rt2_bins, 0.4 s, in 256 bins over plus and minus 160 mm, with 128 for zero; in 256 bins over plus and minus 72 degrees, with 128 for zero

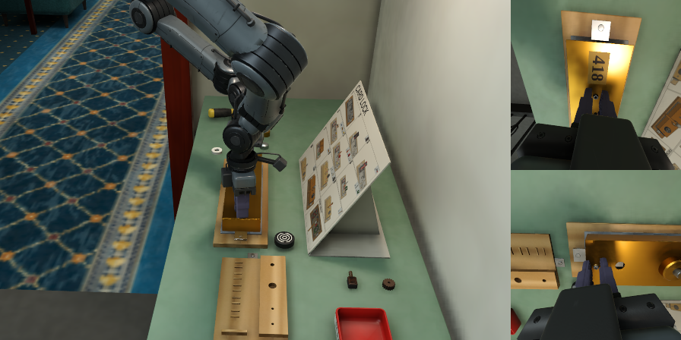R 251 -83 72, 0 0 -100, -21 98 0, 16. L 251 115 71, 0 0 -100, 99 -11 0, 16. Base. Camera 288 -1109 849, -1 84 -54, 100 2 2

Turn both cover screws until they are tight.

0 128 128 128 128 128 128 254 128 128 128 128 128 128 255 128 128 128
